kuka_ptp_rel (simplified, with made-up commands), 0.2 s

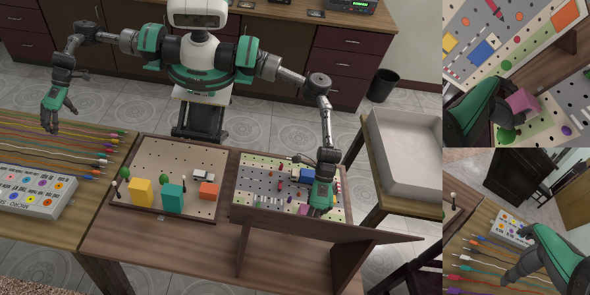R joints 85 97 -65 119 77 -68 35, 460 -422 1024, 1 0 -100, 98 -17 1, 96, tips 15 -12 123, 21 106 124, 4 106 125, -13 107 122, -28 104 102. L joints 81 76 -78 76 88 -47 -1, 576 518 892, 0 0 -100, -100 0 0, 42, tips 15 -18 124, 24 -75 125, 7 -75 125, -10 -43 56, -22 -42 51. Torso joints 227. Base. Camera 1167 258 1790, -68 -8 -73, -18 98 5

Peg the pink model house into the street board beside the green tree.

L: PTP_REL {A1 0.43, A2 0.14, A3 0.24, A4 0.37, A5 -0.47, A6 -0.72, A7 0.66}
L: GRIP(47.1)
L: SET_thumb({thumb_x -0.1, thumb_y 4.9, thumb_z 0.1})
L: SET_index({index_x 0.1, index_y -3.8, index_z 0.0})
L: SET_middle({middle_x 0.0, middle_y -3.9, middle_z 0.0})
L: SET_ring({ring_x 0.2, ring_y 0.3, ring_z 1.7})
